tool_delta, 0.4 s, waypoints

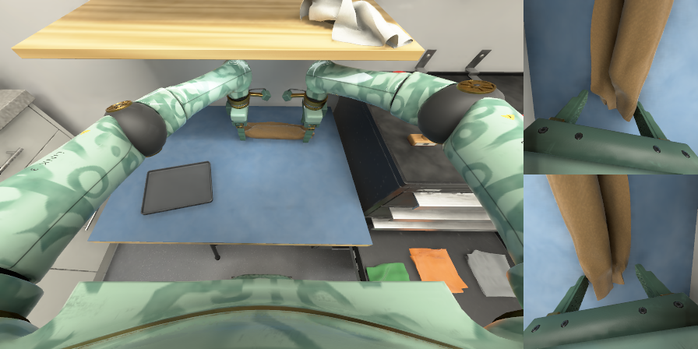R 162 463 486, 1 99 10, 3 -10 99, 84. L -68 464 494, 1 99 10, -4 11 -99, 78. Base. Head 0 58. Camera 1302, 0 85 53, 100 0 0

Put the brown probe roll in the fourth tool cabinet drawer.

R501499503504500500500 L500501504496499500500 B500500500
